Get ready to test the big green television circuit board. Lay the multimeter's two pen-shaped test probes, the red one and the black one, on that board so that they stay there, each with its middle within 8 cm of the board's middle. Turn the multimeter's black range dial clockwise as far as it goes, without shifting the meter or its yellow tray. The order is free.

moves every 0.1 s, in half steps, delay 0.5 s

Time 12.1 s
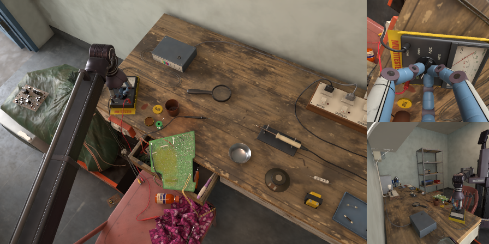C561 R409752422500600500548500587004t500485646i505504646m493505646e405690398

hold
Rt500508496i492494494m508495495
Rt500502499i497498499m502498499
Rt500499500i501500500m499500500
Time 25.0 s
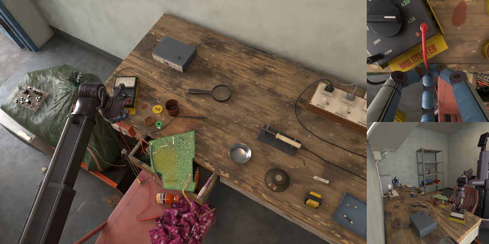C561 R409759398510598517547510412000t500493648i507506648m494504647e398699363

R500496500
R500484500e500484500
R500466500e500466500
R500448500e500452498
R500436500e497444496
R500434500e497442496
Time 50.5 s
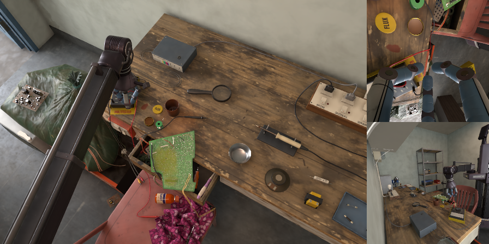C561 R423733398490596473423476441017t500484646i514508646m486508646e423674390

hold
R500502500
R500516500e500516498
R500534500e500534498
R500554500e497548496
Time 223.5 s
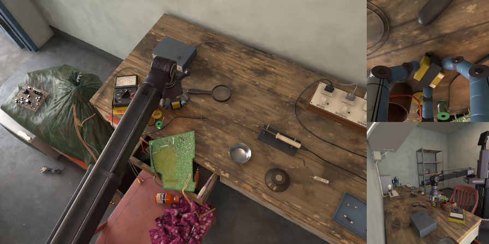C561 R465755412503600508519507402044t500476646i529517645m471516645e454694384

Rt500491500i505504500m495504500
Rt500485500i510506500m490506500
Ri508505501m492505501
Rt500492501i504502501m496502501
Ri499500500m501500500
Rt500498500i497498500m502499500
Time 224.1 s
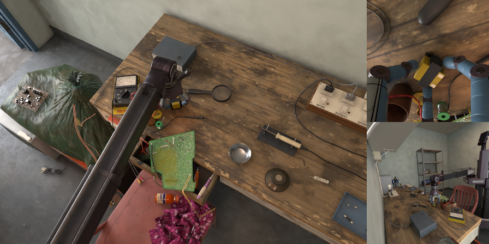C561 R465756412503600508519507402050t500473646i532518646m469517646e454694384

Rm502499500
Ri498499500
hold
hold
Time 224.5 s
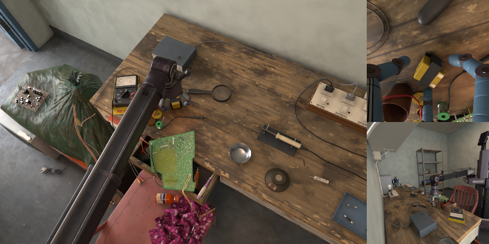C561 R465756412503600508519507402073t500458647i540523647m461523647e453694384

R500498498
R500488498e500488500
R500472500e500472500
R500452500e500458500
R500436500e500446498
R500430500e500444498
R500430500e500442498
R500432500e500444500
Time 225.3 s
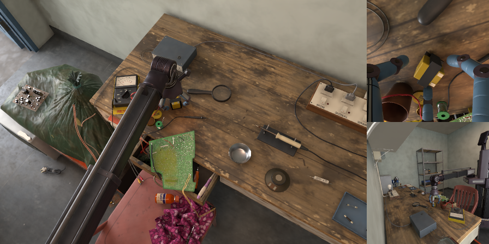C561 R465755411503600508519507402070t500457646i537522646m463521647e453694384

R500442500e500444502
R500458500e500458502
hold
hold
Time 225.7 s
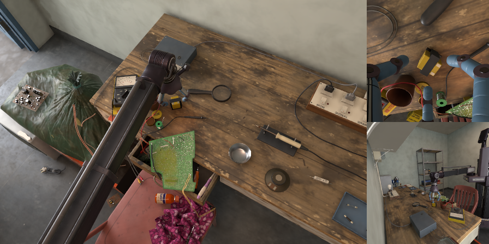C561 R465746412503600508519508402070t500457646i537522646m463521647e453686383

hold
hold
R484500488500502500500t500501500m501499500
R465500476498504502500t500506500i494497500m506497500
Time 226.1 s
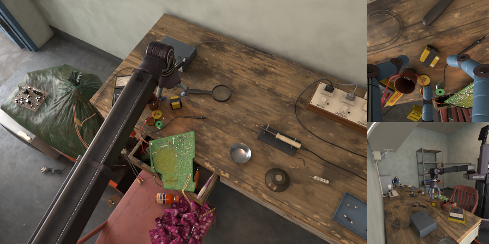C561 R465737412503600508519507402070t500457646i537522646m463521647e453676384

R438500460496506503500t500512500i490494500m510494500
R423500450494508503500t500512500i490494500m510494500
R413500441494510503500t500512500i490494500m510494500
R409500437494510503500t500512500i490494500m510494500
R408500433494510503500t500510500i490494500m510494500
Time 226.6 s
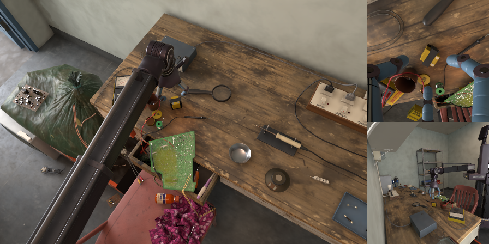C561 R465737411503600508519507402070t500457646i537522646m463521647e453675383

R412500433494510503500t500502499i496498499m504498499
R419500434494508503500t500507497i490494496m510494496
R428500441494508503500t500502500i497498500m502499500
R445500453t500504499i494497498m506497498
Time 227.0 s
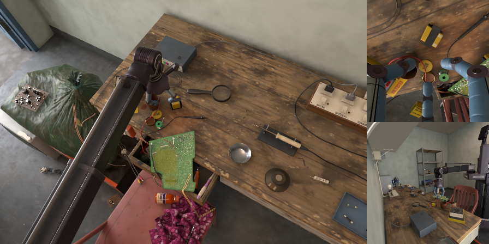C561 R453737404502600505514505401045t500470646i527516647m474515647e443675377

R459500467496506501500t500508497i490494495m510494495
Rt500499501i500500501m500500501
R491500493t500502500i496498499m503498499
Rt500495503i507504504m493504504
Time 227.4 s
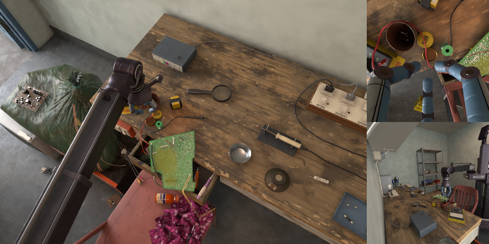C561 R438737392501600502509502400025t500479645i518510645m483510646e429675367

hold
hold
R500504500
R500516500e502518498
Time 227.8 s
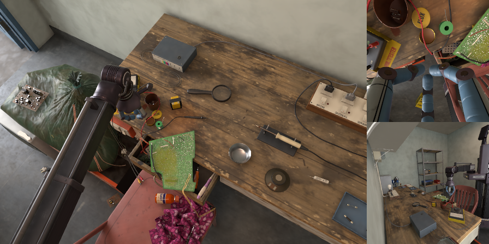C561 R430737385500600500505500400008t500486644i510505643m491505643e422675362

R500536500e502534498
R500554500e502548498
R500566500e502556498
R500568500e502558498
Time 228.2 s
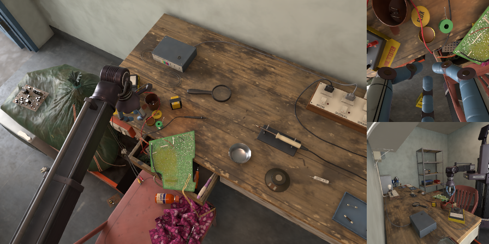C561 R430737385500600500505500400020t500481646i516509646m485509646e422675362

R500564498e502556498
R500554498e502554498
R502536500e502536498
R502516500
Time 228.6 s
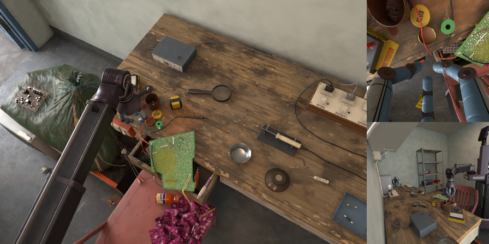C561 R429742385500600500505500400021t500481647i516509646m484509647e422680362

hold
hold
hold
hold
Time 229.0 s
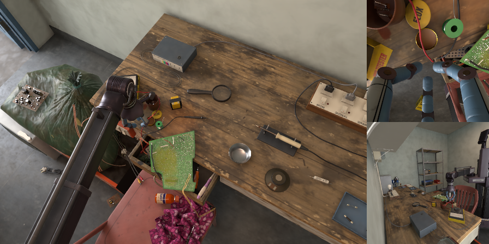C561 R429752385500600500505500400021t500481647i516509646m484509647e422690361

R500502500
R500514500e500514498
R500528500e500528498
R500536500e500536498
R500528500e500530498
hold
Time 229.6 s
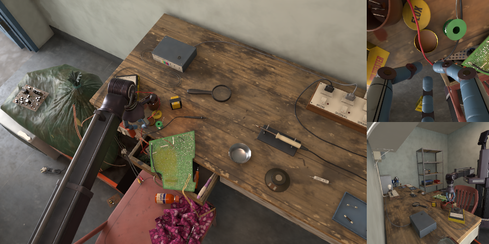C561 R430754385500600500505500400021t500481647i516509646m484509647e422692361

hold
hold
R500500500t500503500i497498500m503498500
Rt500505500i496498500m504498500
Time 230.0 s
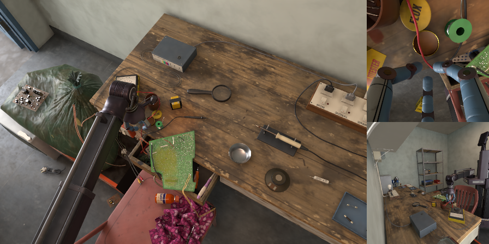C561 R430758385500600500505500400021t500481647i516509646m484509647e422696362

Rt500505500i496498500m504497500
Rt500505500i496498500m504497500
Rt500505500i496497500m504497500
Rt500505500i496497500m505498500
Rt500505500i495497500m505498500
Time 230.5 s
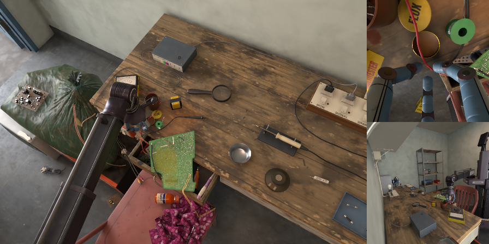C561 R430759385500600500505500400019t500483647i515509647m485509647e422698362

Rt500505500i495497500m505498500
Rt500505500i495497500m505497500
Rt500506499i494496499m505496499
Rt500507499i493496499m507496499
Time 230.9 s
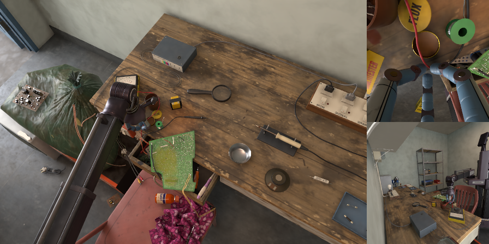C561 R430759385500600500505500400007t500489647i511506647m490505647e422698362

Rt500504498i495497497m505497497
Rt500509496i490494494m510494494
Rt500512494i486492491m514491491
hold
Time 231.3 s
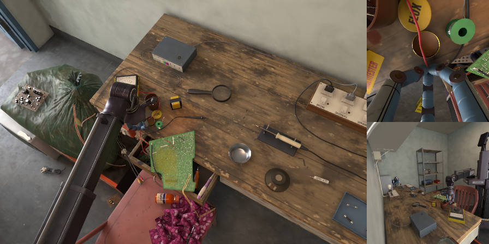C561 R430759385500600500505500400000t500493648i507505648m493504648e422698362

Ri487492492
hold
hold
R500498500
R500490500e500490498
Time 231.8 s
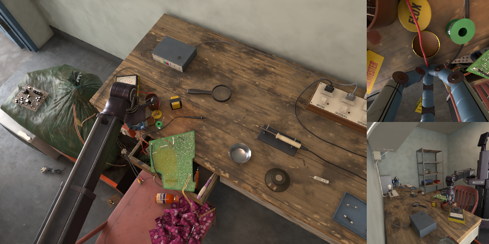C561 R430759385500600500505500400000t500495648i506504648m494504648e422698362

R500478500e500478498
R500468500e500468498
R500470500e500472498
hold
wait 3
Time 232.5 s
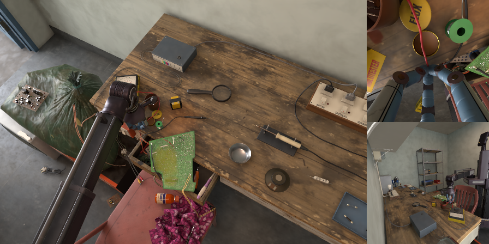C561 R430757385500600500505500400000t500495648i506504648m494504649e422696362

hold
hold
hold
R500496500
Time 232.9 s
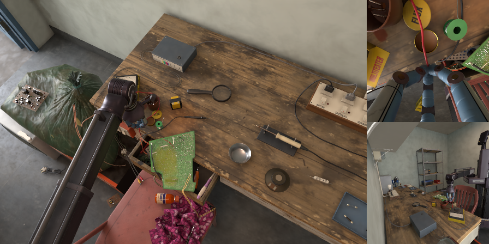C561 R430754385500600500505500400000t500495648i506504648m494504649e422693362

R500484500e502484498
R500466500e502468498
R500454498e502454498
R500452498e502454498
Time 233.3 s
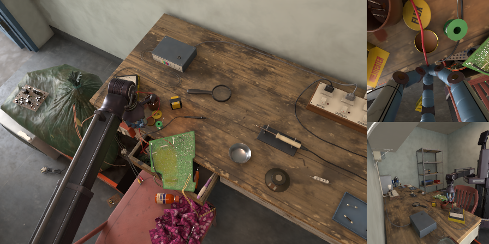C561 R430754385500600500505500400000t500495648i506504648m494504649e422693362

R500466500e500466498
hold
R500496500
hold
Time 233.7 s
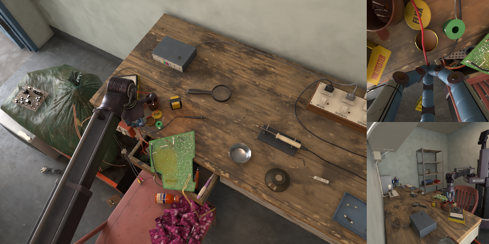C561 R430751385500600500505500400000t500495648i506504648m494504649e422691362

hold
hold
R509500505500498500500
R518500512
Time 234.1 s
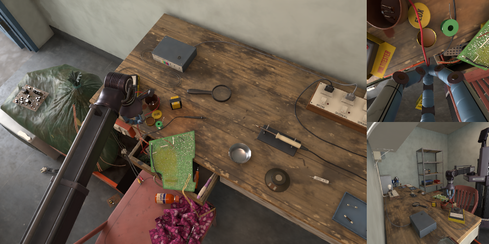C561 R430746385500600500505500400000t500495648i506504648m494504649e422684362

R533500518500496500500
R541500523502496500500
R546500526502494500500
R548500528502494500500
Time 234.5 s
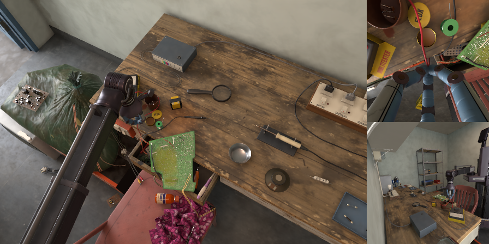C561 R430746385500600500505500400000t500495648i506504648m494504649e422684362

R548500528502492500500
R550500526502492500500
R550500524502490500500
R550500524502490500500
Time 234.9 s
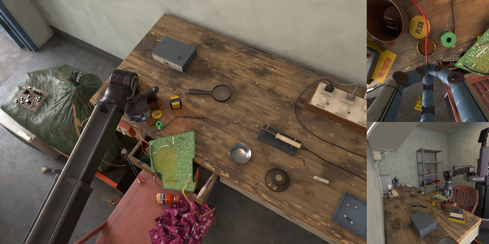C561 R435746388500600500507500400000t500495648i506504648m494504649e426684364

R550500526502490498500
R550500524504490497500
R552500523504490497500
R552500523504488497500
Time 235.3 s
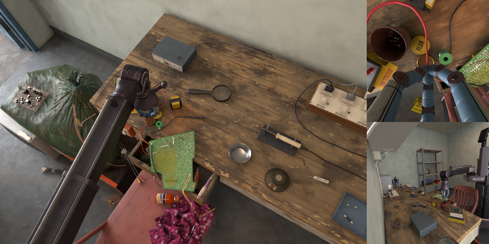C561 R443746393500600501512501401000t500495648i506504648m495504649e434684368

R552500523504486497500
R549500522504486497500
R547500520504488497500
R543500519504488497500
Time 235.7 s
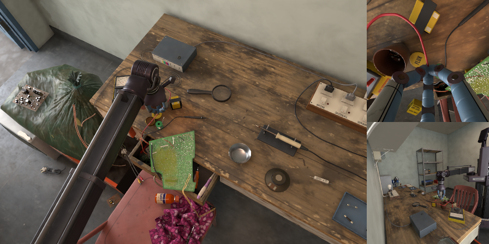C561 R452746397501600502518502402000t500495648i506504648m495504649e441684372

R534500514504490497500
R523500509
R513498504
R506498503500498500500
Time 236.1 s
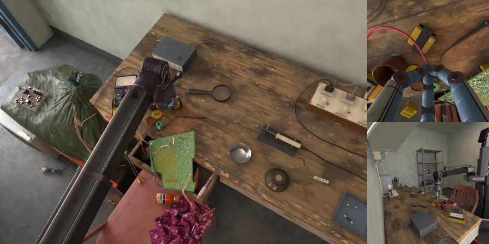C561 R460746401502600505525504403000t500495648i506504648m495504649e448684375

hold
hold
hold
hold
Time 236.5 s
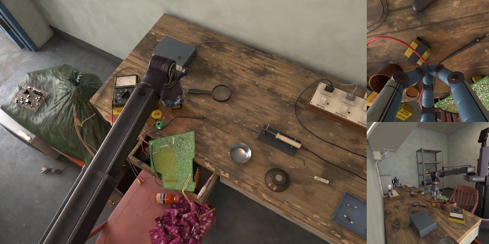C561 R466746404503600507530505405000t500495648i506504648m495504649e454684377

hold
R506500503502496498500
R515500508504490497500
R526500517505484495500
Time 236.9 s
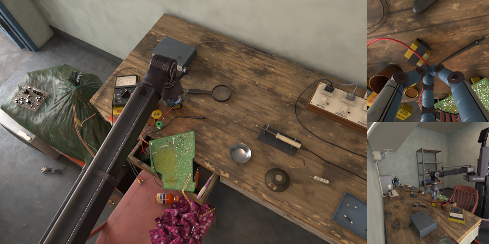C561 R466746404503600506531505405000t500495648i506504648m495504649e455684377

R535498522507480495500
R542498525507478493500
R544496524509476493500
R539496523507478493500
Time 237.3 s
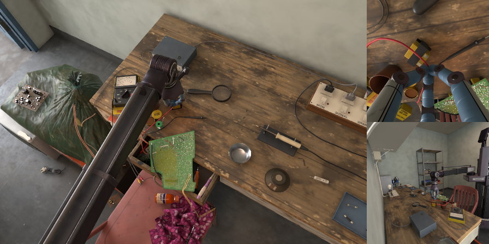C561 R467745404503600507532505405000t500495648i506504648m495504649e455684377

R535496522507480493500
R526496517505484493500
R520498512503488496500
R511498505
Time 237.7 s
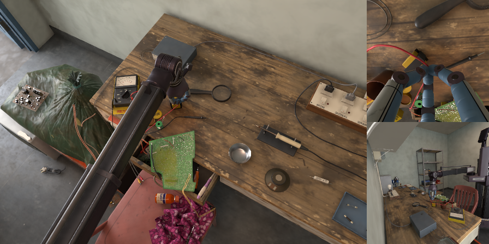C561 R473745408505599511543508410000t500495648i506504648m495504649e458684378

hold
hold
hold
hold
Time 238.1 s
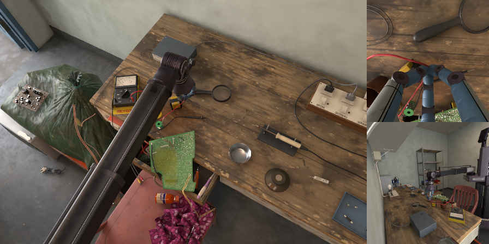C561 R478745412508598516553509416000t500495648i506504648m495504649e463684379

R502504500
R502516500e500518498
R502536500e500534500
R500554500e500548500
R500564500e500556500
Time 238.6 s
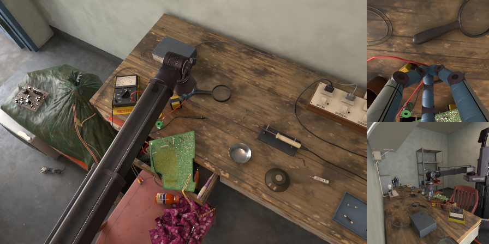C561 R479745412508598516555509417000t500495648i506504648m495504649e464684379

R500564500e500558500
R500554500e497554496
R500536500e497538496
hold
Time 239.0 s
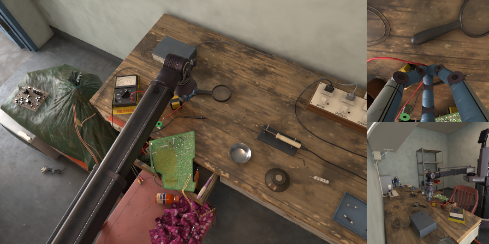C561 R480748412508598516555509417000t500495648i506504648m494504649e464686379

hold
R500500500
hold
hold
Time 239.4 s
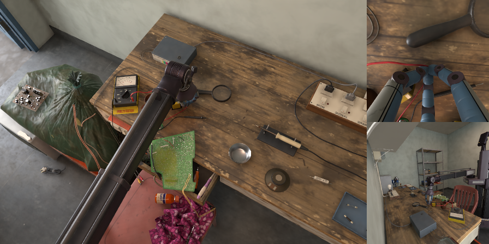C561 R480758412508598516555509417000t500495648i506504648m494504649e464696380

hold
hold
hold
hold
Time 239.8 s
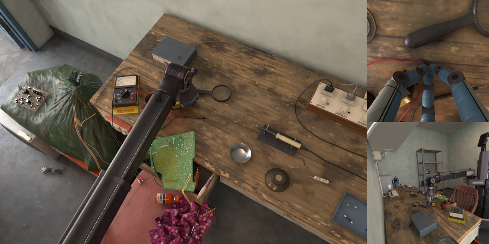C561 R479759412508598516555509417000t500494648i506504648m495504649e464699380

hold
hold
hold
hold
hold
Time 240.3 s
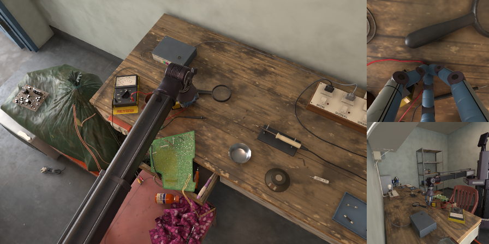C561 R479759412508598516555509417000t500494648i506504648m495504648e464699380

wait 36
R497500496502506500500
R497500494502514502500
R495500491503524504500
R492500489503530506500
R490500487503534506500
R490500485503536506500
R490500485503536506500
R492500485503536506500
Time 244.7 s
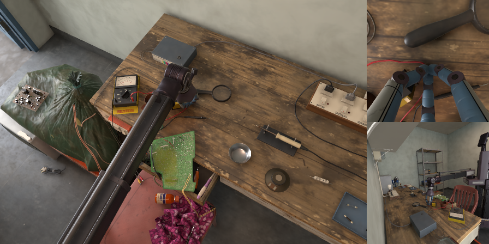C561 R479759411508598517551510415000t500494648i506504648m495504649e463699379

R490500485503536506500
R490500487503536506500
R492500487503532506500
R492500489503530506500
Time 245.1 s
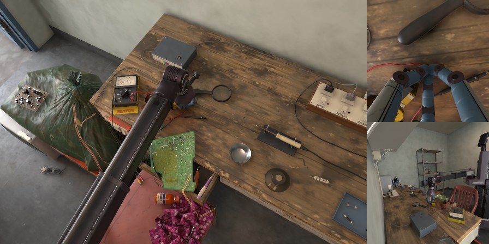C561 R478759409508598517533513406000t500494648i506504648m495504649e462699377

R495500491503524504500
R495500493501516504500
R497500496500508502500
hold
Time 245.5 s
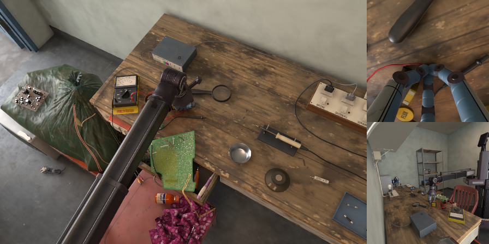C561 R476759407508598517512516402000t500494648i506504648m494504649e460699374

hold
Rm513492492
hold
hold
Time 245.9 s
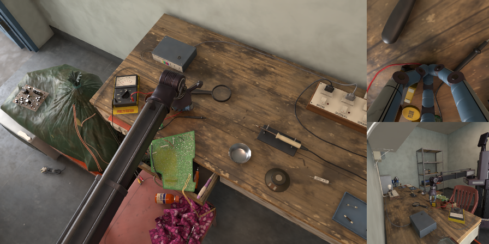C561 R475759405508598517498517401000t500494648i506504648m494504649e459699373

hold
hold
hold
hold
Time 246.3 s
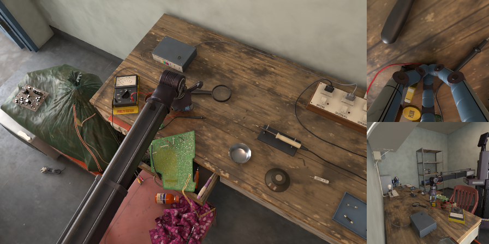C561 R475759405508598517498517401000t500494648i506504648m494504649e459699372

hold
hold
hold
hold
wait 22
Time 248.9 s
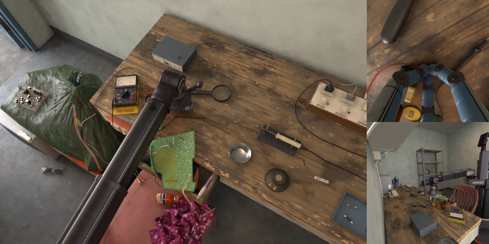C561 R475759405508598517498517401000t500494648i506504648m494504649e459699372

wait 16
Rt500506496i492495494m508495494
Rt500497498i501500497m499500497
Rt500491498i506503498m493503498
Ri507503499m493503499
R500500500t500494500
hold
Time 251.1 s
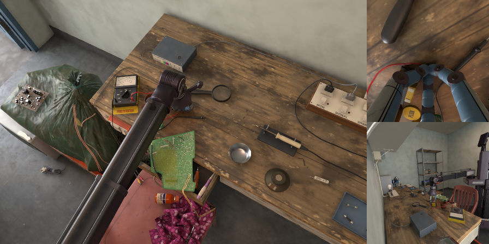C561 R475759405508598517498517401000t500494648i506504648m494504649e459699372

hold
hold
hold
hold
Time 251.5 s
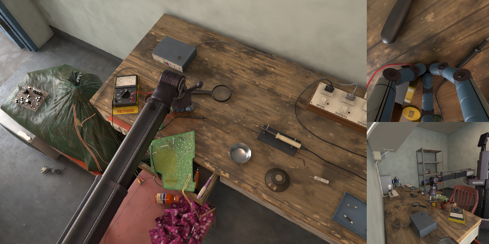C561 R475759405508598516498517401010t500486646i511506646m489506646e459699372

hold
R500496500
R500484500e500484500
R500464500e500466500
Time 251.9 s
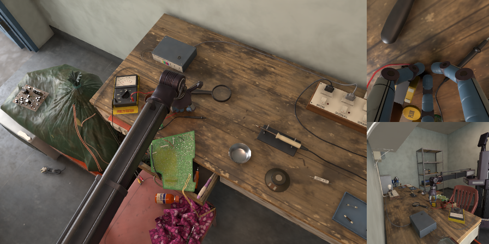C561 R475759405508598517498517401014t500485647i513507647m487507647e459699373

R500446500e500452498
R500432500e497444496
R500428500e497442494
R500432500e497444496
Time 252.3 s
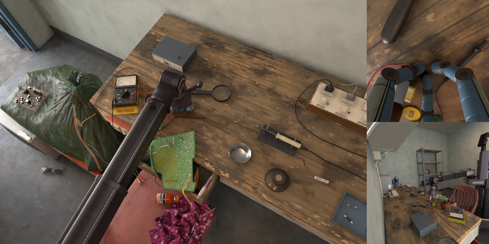C561 R475759405508598517498517401014t500485647i513507647m487507647e459699373

R500440498e500444502
R500458500e503458504
hold
hold
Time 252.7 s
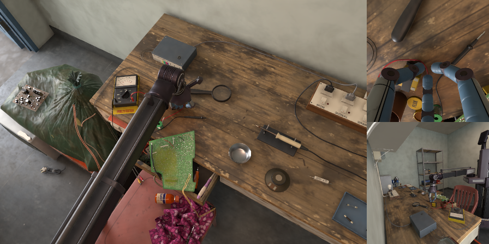C561 R475751405508598517498517402014t500485647i513507647m487507647e459692372

hold
hold
R491500493498486498500t500499500m499501500
R480500488496470497500t500497500i502501500m498501500
